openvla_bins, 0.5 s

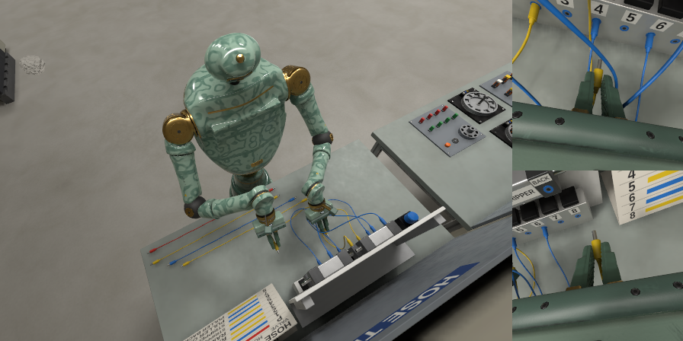R 73 281 903, 27 88 38, -93 35 -14, 12. L 294 253 1023, 33 85 40, -89 43 -17, 12. Base. Camera 1132, -6 -50 -86

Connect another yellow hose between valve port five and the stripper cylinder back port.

139 122 123 127 120 113 0 138 155 137 128 128 128 1 128 128 128
